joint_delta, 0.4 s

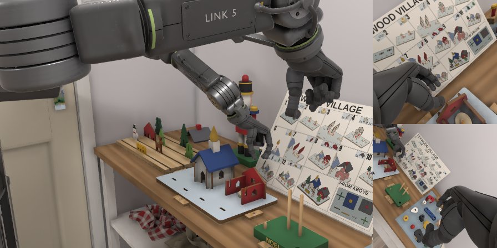R joints 63 82 -57 98 100 -63 -21, 501 -400 1117, 0 0 -100, 83 56 0, 24, tips 13 14 91, 14 65 91, 5 36 62, -9 34 55, -18 33 50. L joints 77 20 -111 76 44 -46 98, 608 45 885, -2 -22 -98, -99 -16 6, 20, tips 13 -23 104, 20 -55 105, 5 -55 105, -8 -34 55, -18 -33 50. Torso joints 816. Base. Camera 203 -954 1280, 19 94 -27, 98 -21 -4

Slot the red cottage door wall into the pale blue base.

R500500500500500500500501t500500500i500500500m500500500r500500500l500500500 L498510504499506528484500t500501500i500500500m500501500r500500500l500500500 B500500500
